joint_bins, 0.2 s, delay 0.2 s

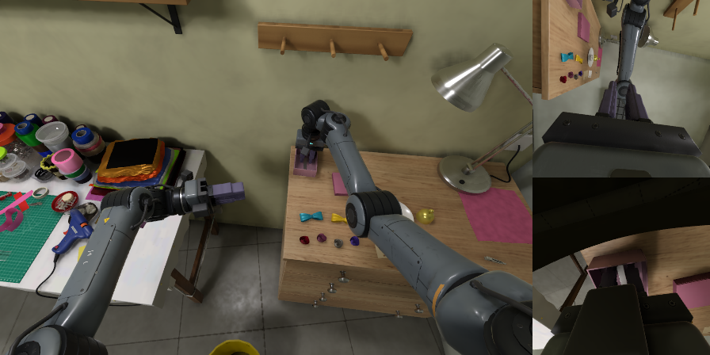R joints 44 21 23 45 -33 -93 48, 600 -520 14, 0 0 -100, -72 -69 0, 21. L joints 71 -6 -84 32 -48 72 -63, 521 -189 200, -44 -90 0, -1 0 100, 20. Torso joints 418. Base. Head -37 54. Camera 218 -44 722, 46 -35 -81, -60 -80 0

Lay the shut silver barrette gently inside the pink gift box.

129 126 133 136 125 118 128 57 128 128 128 128 128 128 128 54 128 128 128 128 128 128
